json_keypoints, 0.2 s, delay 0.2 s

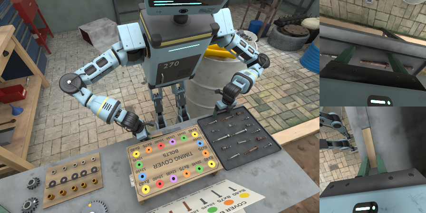R 347 -281 19, 3 38 -92, 100 -7 0, 21. L 352 208 17, 0 1 -100, 2 100 1, 96. Base. Camera 806 -358 838, -61 20 -77, 34 94 -2
{"right": {"points": [343.5, -326.4, 130.1, 326.5, -279.1, 19.2, 367.3, -282.1, 19.2]}, "left": {"points": [351.7, 207.2, 137.4, 353.5, 266.1, 17.9, 351.0, 150.2, 17.0]}, "base": [0.0, 0.0, 0.000]}

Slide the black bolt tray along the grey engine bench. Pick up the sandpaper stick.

{"right": {"points": [343.1, -326.4, 130.1, 336.3, -279.8, 19.2, 356.6, -281.3, 19.2]}, "left": {"points": [351.9, 206.9, 138.5, 352.7, 265.8, 19.0, 350.0, 149.9, 18.0]}, "base": [0.1, 0.0, 0.000]}
